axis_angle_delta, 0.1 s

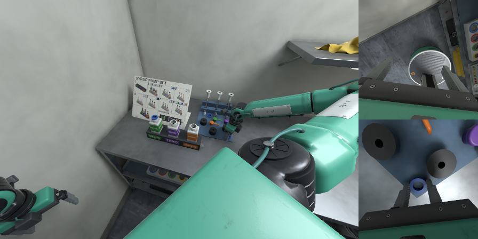R 282 -600 23, 1 0 -100, 8 -100 0, 36. L 436 232 119, 0 0 -100, 0 -100 0, 110. Base. Head -40 44. Camera 116 -53 632, 55 -46 -70, -64 -77 0

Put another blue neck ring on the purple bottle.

right position: 0.0 0.0 0.0; rotation: -0.92 -0.37 -0.14 0.1; gripper: 3.0
left position: 0.0 0.0 0.0
base: 0.0 0.0 0.0
